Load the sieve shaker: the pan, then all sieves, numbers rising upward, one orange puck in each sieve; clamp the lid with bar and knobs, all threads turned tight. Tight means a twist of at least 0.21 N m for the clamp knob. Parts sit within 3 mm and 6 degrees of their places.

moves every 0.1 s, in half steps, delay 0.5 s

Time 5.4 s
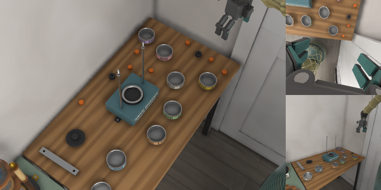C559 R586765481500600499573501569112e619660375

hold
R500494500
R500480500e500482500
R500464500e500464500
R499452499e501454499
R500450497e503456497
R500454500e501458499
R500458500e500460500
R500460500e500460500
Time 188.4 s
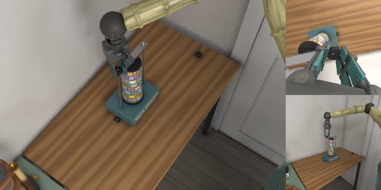C559 R481777445500600500405500470027e595693473

R499498499503610500500
R499498499503610500500e489456450
R499498499503608500500
R499498499501608501500
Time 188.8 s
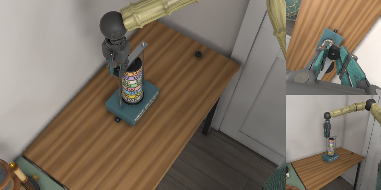C559 R481778445500600500418500557027e594682464

R500498500503608500500e483454436
R500496500503608500500
R500496500503608500500
R500496500503608500500e475462424
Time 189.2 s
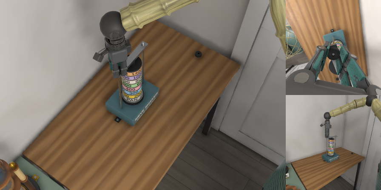C559 R481778445500600499486501599027e592673454

R499496499503608500500
R500496500503608500500
R500496500503608500500e468472414
R500494500503608500500
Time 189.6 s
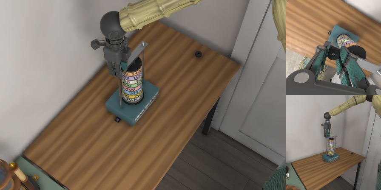C559 R481778445500600499562501579027e588664440

R500494500503608500500
R500494500503608500500e464486413
R500494500503608500500
R500494500501608499500
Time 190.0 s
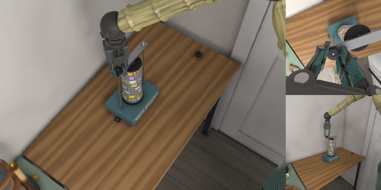C559 R481778445500600499600500509027e582657423

R500494500501608499500e460504411
R500492500503608500500
R500492500503608500500e460512414
R500492500501600499500
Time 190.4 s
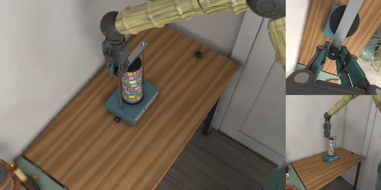C559 R481778445500600499575500434027e574655405

R499492499501562499500
R499492499503522500500
hold
hold
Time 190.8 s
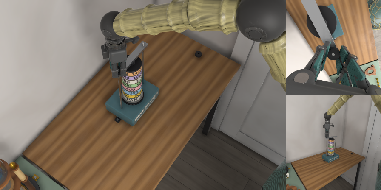C559 R481779445500600499503499400027e566656387

R500498497500500500500
hold
hold
hold
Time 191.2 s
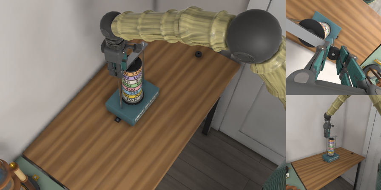C559 R481779445500600499465499406027e562658381

R501498499500500500500
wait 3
R500498497500496500517
R499496499501482499500
R499492499501462499500
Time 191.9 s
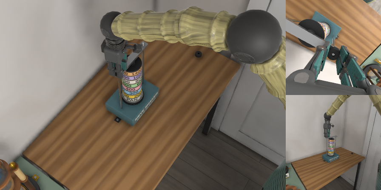C559 R481779445500600499464499407027e562658381

R501496499501432499500
R503500500500408500500e538484569
R501502501500396500500
R501500501499392499500
R500500500499392499500e540496589
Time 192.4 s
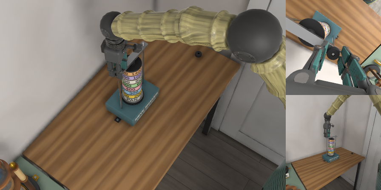C559 R481778445500600500473500404044e564657383

R499500499500392500500
R500500500500392500500e539506587
R500500500499392499500
R500500500499392499500
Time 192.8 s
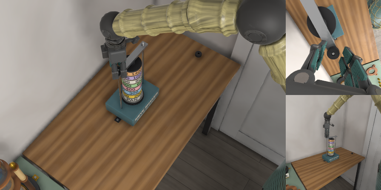C559 R482778445500600500541500409044e571655398

R501502499499392499500e533522584
R501500499500394500500
R500500500500394500500e529532580
R499500499499392499500
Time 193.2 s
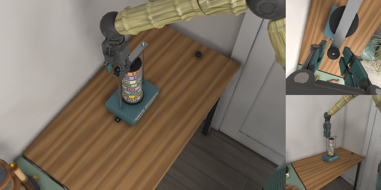C559 R481778445500600500595500467044e580656417

R499502499499392499500
R500502500499392499500e522540570
R501500499500392500500
R501500499500392500500e518544563
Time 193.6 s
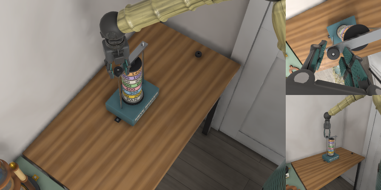C559 R482778445500600500589500546044e586661435

R500500497499392499500
R499500499499392499500e511548555
R499500499500392500500
R501500499500392500500e510546546
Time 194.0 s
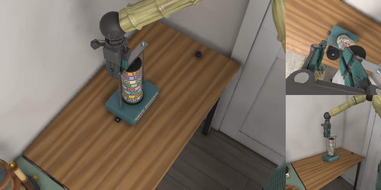C559 R481778445500600500527500596044e591670450

R501500499499392499500
R499502499499394499500
R499500499500392500500e503540535
R500500497500392500500
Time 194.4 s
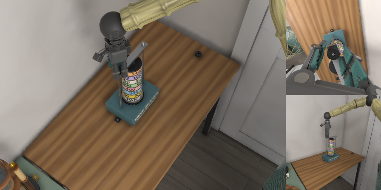C559 R481778445500600500458500591044e593677459

R500500497499392499500e503540530
R500502497499392499500
R499500499499392499500
R499498499500392500500e502534523
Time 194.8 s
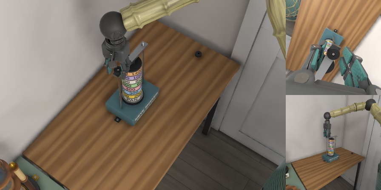C559 R481778445500600500403500522044e595689470

R501500499500392500500
R501502499499392499500
R500500497499398499500e501530516
R499498499500436500500
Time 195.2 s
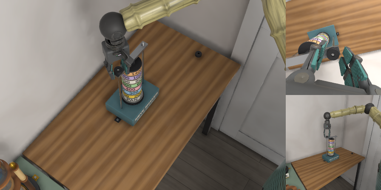C559 R481778445500600500417500444044e595696475

R500500500500478500500
hold
hold
R500498497500516500474
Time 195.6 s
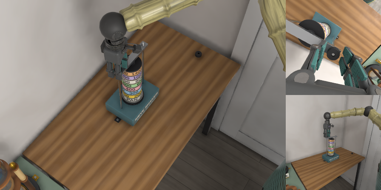C559 R481778445500600500483500401044e595703479

R501498499500536500500
R501500499501564501500
R500500497501590501500e500478489
R500500497500602500500
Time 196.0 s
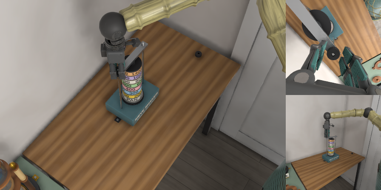C559 R481778445500600500502500400044e595704480

R500500497500606500500
R500500497500606500500e498470480
R500500497501608501500
R500500497501610501500e498464474
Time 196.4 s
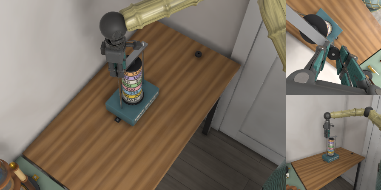C559 R481778445500600500467500406027e595700478

R500500497501610501500
R499498499500610500500e495462469
R499498499500610500500
R499498499501608501500e494460464
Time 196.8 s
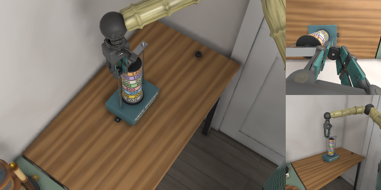C559 R481778445500600500409500458027e595693473

R499498499503608500500
R499498499503610500500e491456456
R499498499503610500500
R500498500503610500500
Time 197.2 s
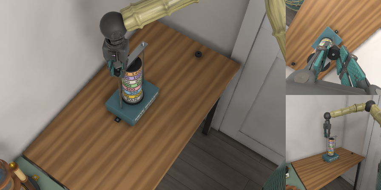C559 R481778445500600500407500538027e594685467

R500498500503610500500e485452440
R500498500503610500500
R500496500503608500500
R500496500503608500500e479458429
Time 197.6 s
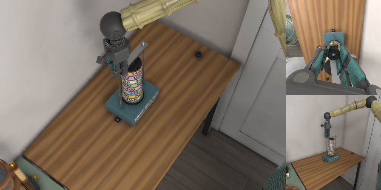C559 R481778445500600499455501589027e593679460

R500496500503608500500
R500496500503596500500
R500496500503582500500e478474439
R500496500503574500500
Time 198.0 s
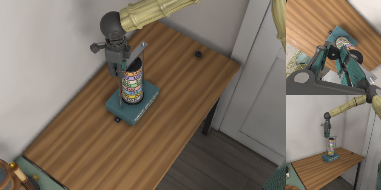C559 R481778445500600499535501594027e590669448

R500496500501570499500
R500494500501570499500
R500494500503570500500e479486446
R500494500503570500500
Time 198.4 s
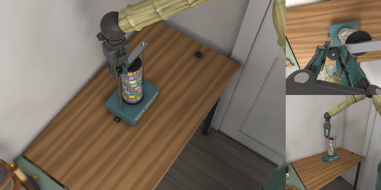C559 R481778445500600499594501535027e585660431

R500494500500570500500
R500494500500570500500
R500494500503570500500
R500494500503570500500e475496441
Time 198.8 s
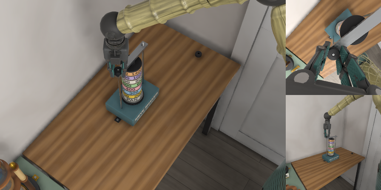C559 R481778445500600499598500482027e580656419

R500494500503570500500
R501500499500498500500
R501500499
hold
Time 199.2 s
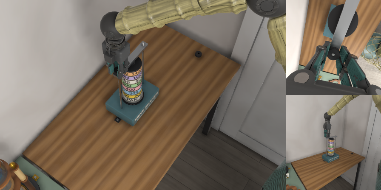C559 R481779445500600499576500435027e575655407

hold
hold
R500500500500514500500
R500500500500528500500
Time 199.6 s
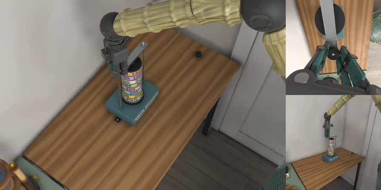C559 R481778445500600500561500421027e573655403

R500500500500534500500
R500500500500532500500
R500500500500520500500
hold
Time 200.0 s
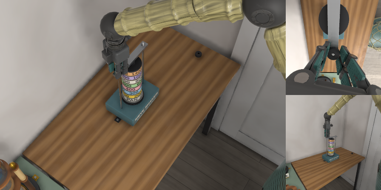C559 R481778445500600500561500421027e573655403

hold
R500500500500504500500
R500500500500504500517
hold
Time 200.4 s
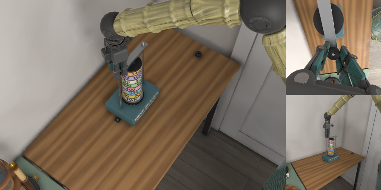C559 R481779445500600500543500410027e571655399

hold
hold
hold
hold
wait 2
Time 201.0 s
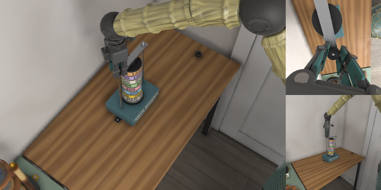C559 R481779445500600500542500409027e571655398

R501496499
R501484499
R501468499e514490498
R511460503e523486501
